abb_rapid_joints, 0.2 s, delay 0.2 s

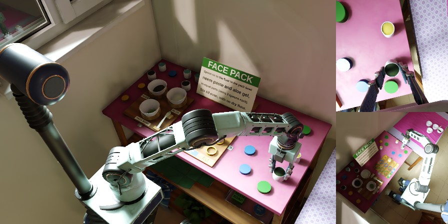R joints 61 49 28 76 -25 60 -29, 454 -422 31, -1 -1 -100, 0 -100 1, 46. Torso joints 283. Base. Camera -265 -613 1146, 47 51 -72, 62 -77 -13
MoveAbsJ [61.0,49.2,27.5,76.4,-24.7,60.1,-29.4], vmax, fine, tool0;
g_MoveTo 46.2;
Set_torso [283.4];
Set_base [0.0,0.0,0.0];

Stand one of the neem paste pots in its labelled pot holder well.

MoveAbsJ [61.9,41.6,30.8,81.6,-23.3,62.9,-26.9], vmax, fine, tool0;
g_MoveTo 42.6;
Set_base [-0.2,-0.2,0.0];
